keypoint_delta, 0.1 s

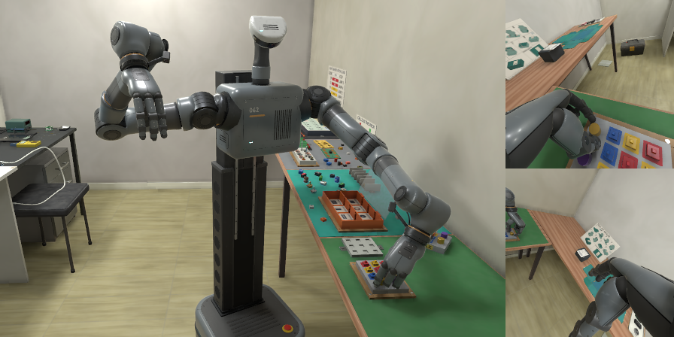R -232 210 858, 0 100 0, 47 0 -88, 96, tips 17 -13 122, 29 106 123, 6 107 125, -18 107 121. L 361 604 831, -12 95 27, 61 -15 78, 14, tips 16 -25 124, 25 -67 125, 6 -43 72, -13 -41 63. Base. Camera 644, 1 34 94, 100 -2 0

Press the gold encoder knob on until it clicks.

R500500500 L497491502510501499505502492t501500500i500499500m500500503r500500502 B500500500
